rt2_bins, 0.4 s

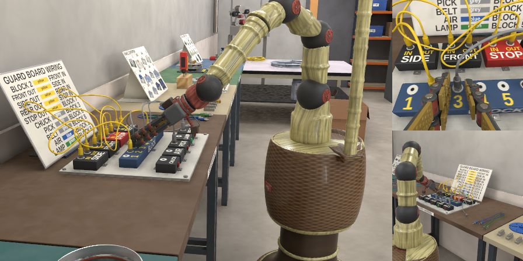R 728 175 933, 74 -29 -60, -37 -93 0, 24. Base. Camera 851 1497 1322, -22 -94 -27, -97 23 1

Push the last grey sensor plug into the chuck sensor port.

0 108 136 162 124 135 126 208 128 128 128
